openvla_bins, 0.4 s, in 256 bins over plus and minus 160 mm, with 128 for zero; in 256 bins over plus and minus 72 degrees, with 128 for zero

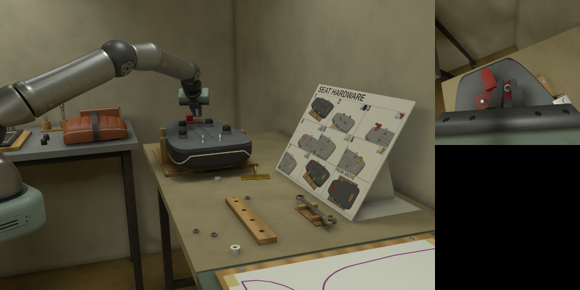R -79 -124 1643, 8 57 82, 100 -1 -9, 12. Base. Camera 418, -4 -97 -25

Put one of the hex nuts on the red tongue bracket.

128 133 129 128 128 128 0 128 128 128
